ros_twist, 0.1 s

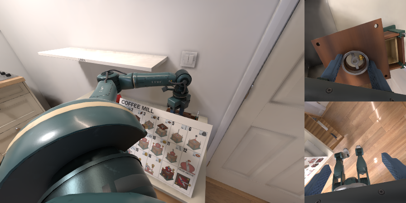R 391 -143 418, 0 0 -100, 0 -100 0, 110. L 420 370 171, 0 -1 -100, 100 7 0, 55. Base. Head 57 34. Camera 77 74 560, 45 69 -56, 84 -54 0

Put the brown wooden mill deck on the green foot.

right_twist: {linear: {x: 0.000, y: 0.000, z: 0.000}, angular: {x: 0.00, y: 0.00, z: 0.00}}
right_gripper: {position: 0.110}
left_twist: {linear: {x: 0.046, y: 0.007, z: -0.004}, angular: {x: 0.00, y: 0.00, z: 0.00}}
left_gripper: {position: 0.045}
cmd_vel: {linear: {x: 0.000, y: 0.000}, angular: {z: 0.00}}
head: {pan: 0.00, tilt: 0.00}
